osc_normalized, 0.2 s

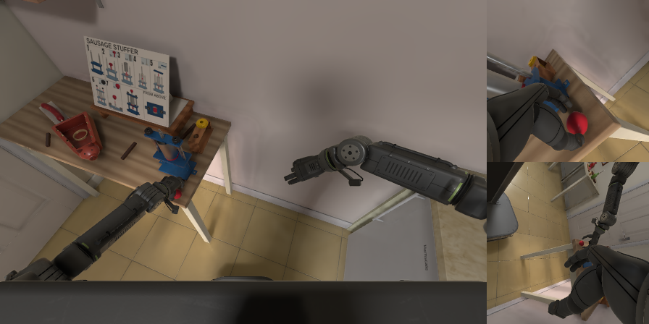R 450 -181 194, 37 2 -93, -31 95 -10, 60, tips 13 3 104, 20 75 106, 5 76 105, -9 34 55, -18 33 50. L 467 260 36, 6 16 -99, -94 35 0, 45, tips 13 -11 104, 20 -70 106, 5 -68 105, -8 -34 55, -18 -33 50. Base. Head 0 57. Camera 123 0 790, 54 0 -84, 0 -100 0

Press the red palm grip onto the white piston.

[0.000, 0.000, 0.000, 0.000, 0.000, 0.000, -0.49, 0.000, 0.000, 0.000, 0.000, 0.000, 0.000, 0.000, 0.000, 0.000, 0.000, 0.000, 0.000, 0.000, 0.000, 0.000, 0.006, 0.006, -0.037, 0.000, 0.000, 0.000, 0.08, 0.000, -0.014, 0.000, 0.000, 0.020, 0.000, 0.000, 0.018, 0.000, 0.000, 0.000, 0.000, 0.000, 0.000, 0.000, 0.000, 0.000, 0.000, 0.000, 0.000]
